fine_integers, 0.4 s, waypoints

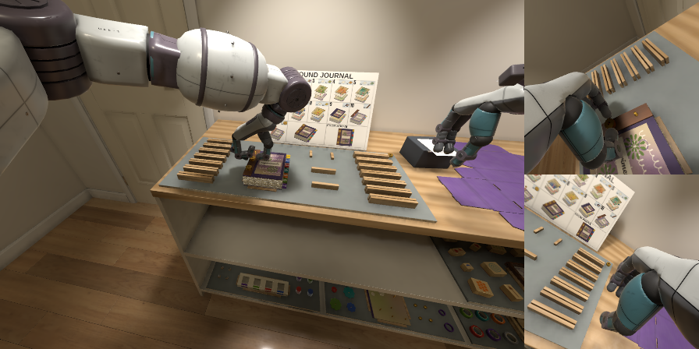R 742 -353 172, 0 0 -100, 100 0 0, 40, tips 22 28 153, 30 88 154, 6 88 154. L 788 145 59, 1 -5 -100, 9 -99 5, 11, tips 25 -36 133, 26 -80 135, 9 -54 93. Base. Camera 266 14 412, 78 15 -61, 18 -98 0
74172,-35289,17217,-22249,-22148,-47,3986,2173,2756,15255,3009,8806,15419,630,8759,15434,78793,14485,5940,30857,1380,93,1103,2472,-3579,13277,2587,-8009,13550,893,-5435,9265,0,0,0

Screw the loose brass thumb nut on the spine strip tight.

74152,-35152,17262,-22249,-22155,-44,3994,2181,2766,15257,3011,8801,15422,632,8768,15433,78753,14643,5935,30945,1491,7,1060,2479,-3556,13281,2559,-8006,13540,893,-5422,9190,12,-4,2
